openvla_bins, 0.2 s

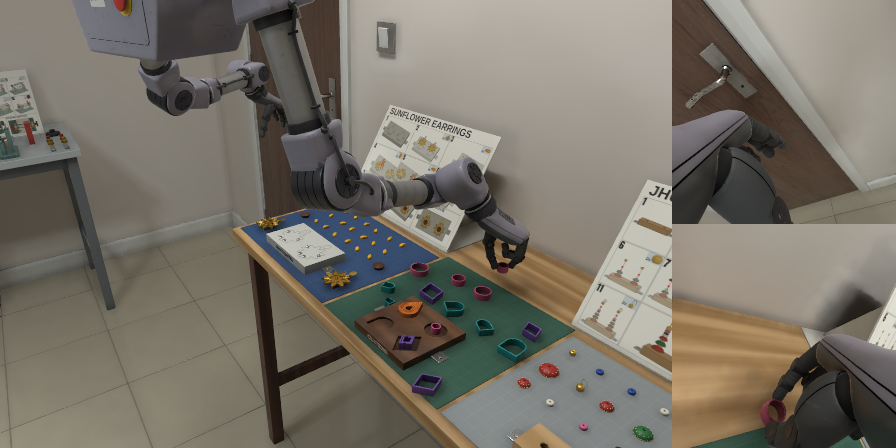R 355 85 1080, 3 90 44, 99 3 -14, 10, tips 15 30 124, 22 65 125, 5 44 69, -11 41 62, -27 38 56. L -197 -310 1680, 3 90 44, -67 34 -66, 96, tips 15 12 123, 26 -105 124, 5 -106 125, -16 -106 122, -40 -102 103. Base. Camera 614, -3 -90 -44

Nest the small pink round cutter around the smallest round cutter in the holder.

102 135 103 128 128 128 0 128 128 128 128 128 128 128 128 128 128 128 128 128 128 128 128 128 128 128 128 128 255 128 128 128 128 128 128 128 128 128 128 128 128 128 128 128 128 128 128
